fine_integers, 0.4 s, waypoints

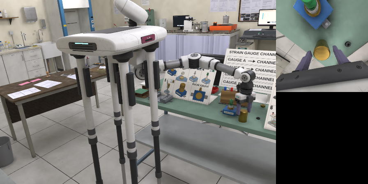R 363 -638 64, 1 1 -100, 78 -62 0, 66. Base. Camera -995 -805 696, 77 53 -35, 54 -84 -7
36259,-63791,6376,-28262,-13587,-152,6632,0,0,0

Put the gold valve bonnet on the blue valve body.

36259,-63791,4776,-28292,-13596,-156,6632,-32,17,1
